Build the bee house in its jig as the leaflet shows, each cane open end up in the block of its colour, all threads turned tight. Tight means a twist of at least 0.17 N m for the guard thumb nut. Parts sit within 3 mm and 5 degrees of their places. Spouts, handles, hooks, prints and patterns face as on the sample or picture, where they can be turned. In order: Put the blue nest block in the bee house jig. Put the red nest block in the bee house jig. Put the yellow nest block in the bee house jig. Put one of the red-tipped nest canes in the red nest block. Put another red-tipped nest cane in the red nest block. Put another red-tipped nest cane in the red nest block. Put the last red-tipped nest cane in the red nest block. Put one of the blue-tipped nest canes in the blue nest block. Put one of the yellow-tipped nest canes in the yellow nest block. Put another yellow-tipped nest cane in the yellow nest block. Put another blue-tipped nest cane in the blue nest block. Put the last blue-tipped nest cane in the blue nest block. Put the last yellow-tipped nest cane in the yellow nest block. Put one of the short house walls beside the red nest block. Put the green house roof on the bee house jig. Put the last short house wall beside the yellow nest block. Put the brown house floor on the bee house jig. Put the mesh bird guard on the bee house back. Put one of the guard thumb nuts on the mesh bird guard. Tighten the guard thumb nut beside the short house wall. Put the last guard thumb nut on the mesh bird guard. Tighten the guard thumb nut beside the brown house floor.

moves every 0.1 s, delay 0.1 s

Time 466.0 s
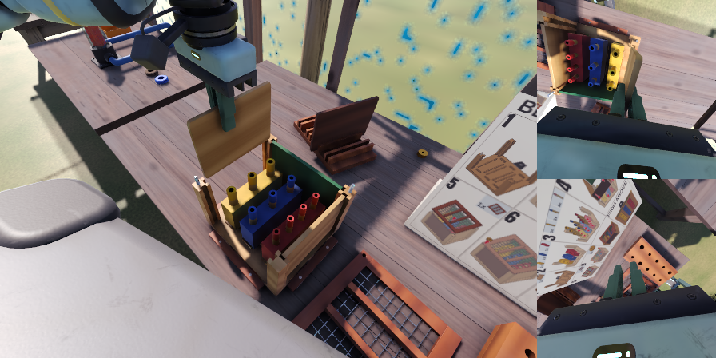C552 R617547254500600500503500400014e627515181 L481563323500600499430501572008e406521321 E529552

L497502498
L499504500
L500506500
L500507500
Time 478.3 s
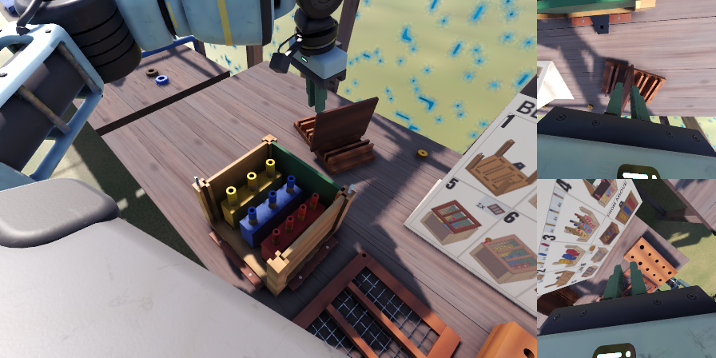C552 R618547254500600500503500400014e627515181 L530578360519598507457502590015e447530329 E529552

L529507522503504497500
L518510515
L509512507
L503510502
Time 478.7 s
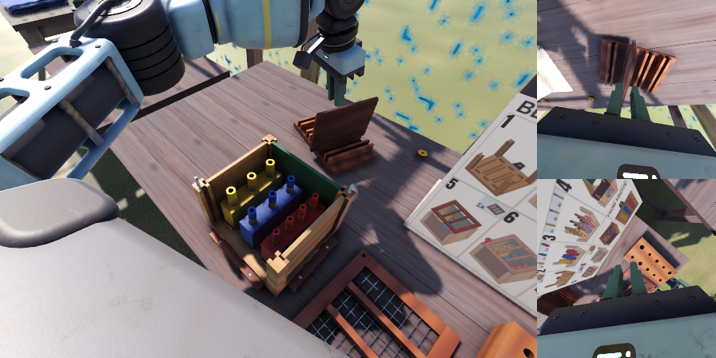C552 R618547254500600500503500400014e627515181 L538580366522597508460501592015e457533327 E529552

L499507501
hold
hold
hold
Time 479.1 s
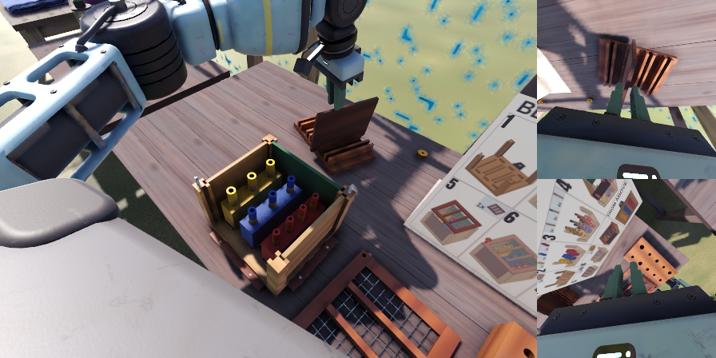C552 R618547254500600500503500400014e627515181 L538583367522597509460501592015e458534327 E529552

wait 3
L502506501500501499503
L503512502500502499500
L502519501
L501522501e499507500
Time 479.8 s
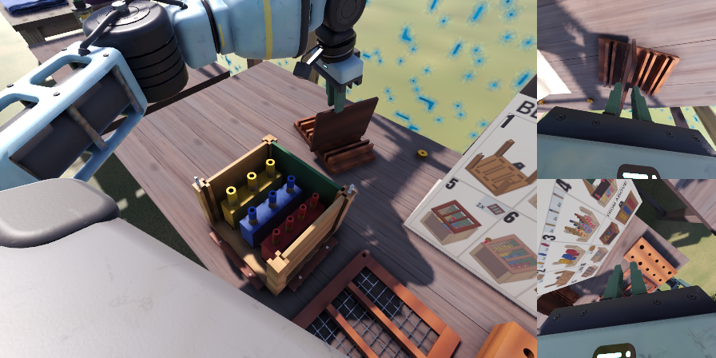C552 R618547254500600500503500400014e627515181 L539585367523597508461501592018e458536327 E529552

L500523500
L500519500
L500512500
hold
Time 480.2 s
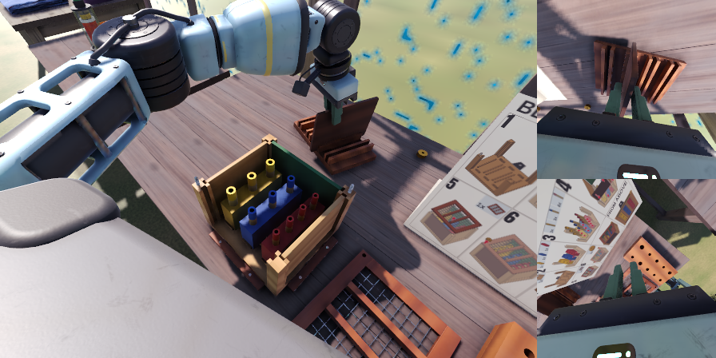C552 R618547254500600500503500400014e627515181 L539595367523597508462501592018e458539327 E529552

L500500500
hold
L500500500500500500482
hold
hold
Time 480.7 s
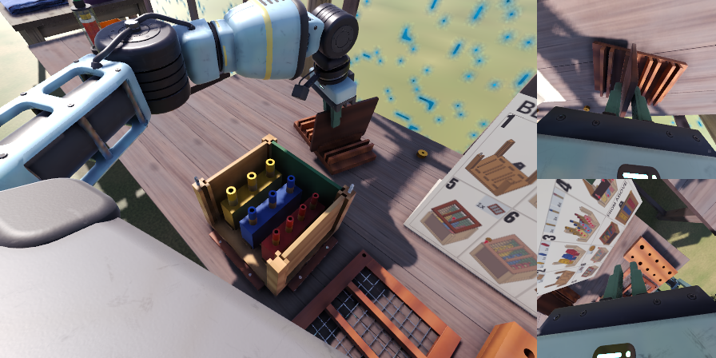C552 R618547254500600500503500400014e627515181 L539596367523597508462501592008e458540327 E529552

hold
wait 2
L500498500
L500486500
L500471500
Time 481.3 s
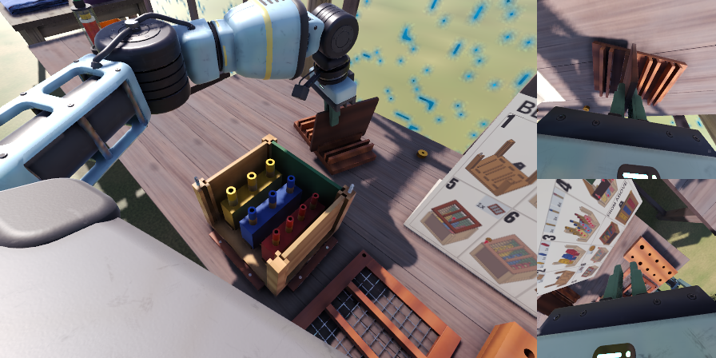C552 R618547254500600500503500400014e627515181 L539596367523597508461501592008e458540327 E529552

L500457499
L499449499
L497445498e500471496
L494450494500501500500e496473496
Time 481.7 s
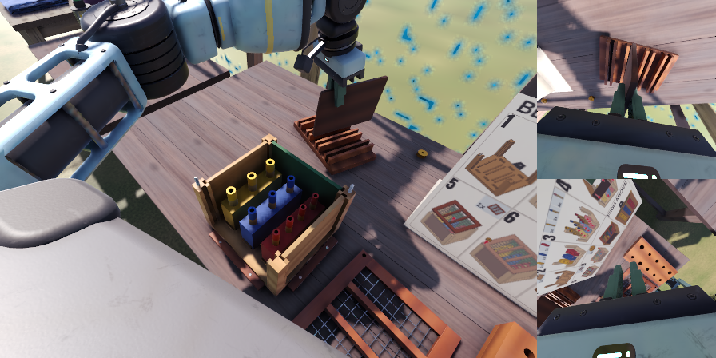C552 R618547254500600500503500400014e627515181 L539579367523597508462501592008e459532327 E529552

L487463486500505500500e482482500
L480478478500511500500e470491504
L475489473500515500500e462497505
L473494471500517500500e464500505
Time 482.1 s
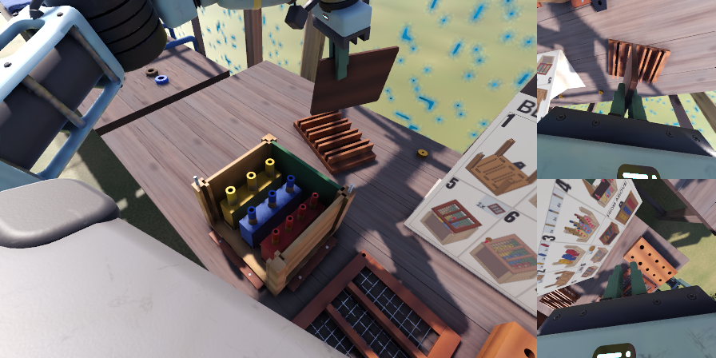C552 R618547254500600500503500400014e627515181 L533562361524597507469501595008e451524327 E529552

L471498468500519500500e461502503
L469499465499519500500
L467499464499519500500
L467498463499519500500
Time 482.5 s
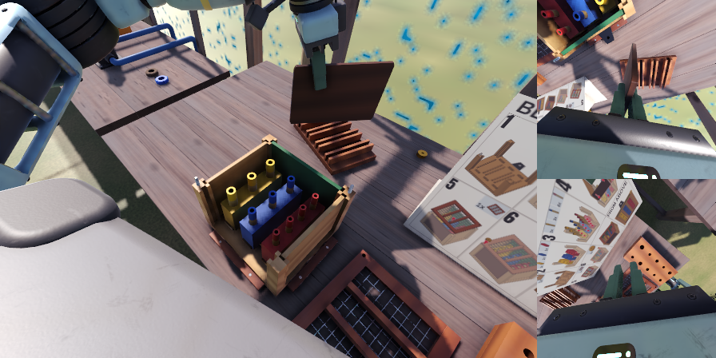C552 R618547254500600500503500400014e627515181 L519560346525597500499500600008e431525328 E529552

L467499464499519500500
L467499464500519500500e466502494
L467499463500519500500e468501493
L467499463499519500500e470502492
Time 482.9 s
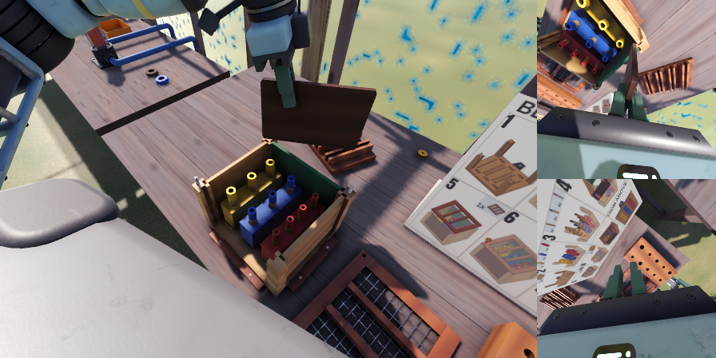C552 R618547254500600500503500400014e627515181 L506559332525597494524500597008e419526327 E529551

L467498464499519500500
L468500465499519501500
L471498468500519500500
L475500472499519500500
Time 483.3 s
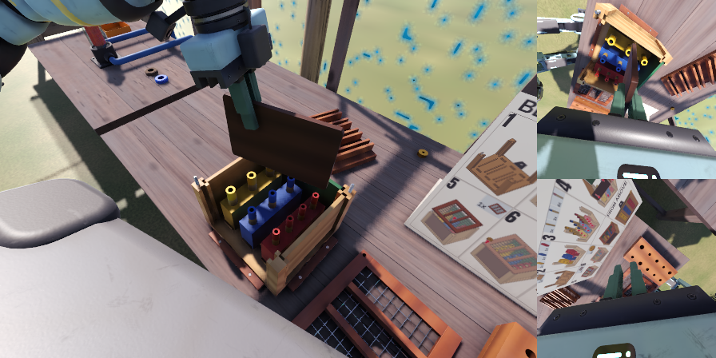C552 R617547254500600500503500400014e627515181 L491558314521597487553500585008e404528322 E529552

L479500477499517500500
L482501481499514500500
L483503482500508500500
L484506482500503500500e483500491
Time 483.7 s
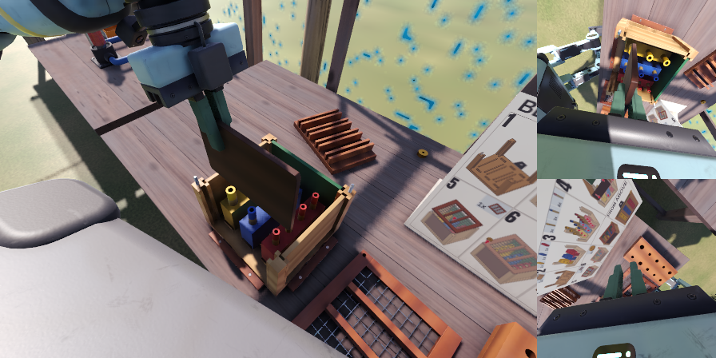C552 R617547254500600501503501400014e627515181 L482558306518597482570500572008e400529320 E529552

L490509489
L497510496
L500507500
L500503501
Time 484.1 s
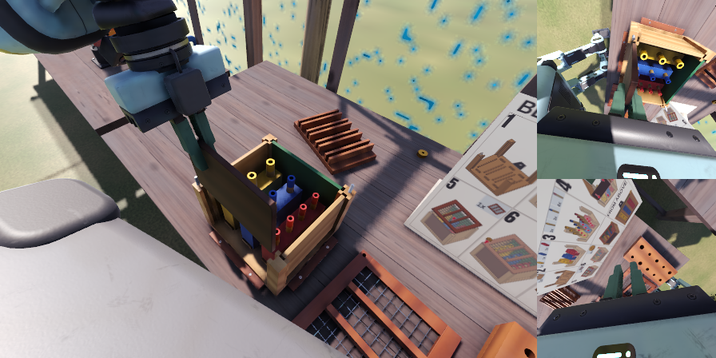C552 R618547254500600500503500400014e627515181 L478562301518597482572500570008e395531318 E529551

hold
hold
hold
hold
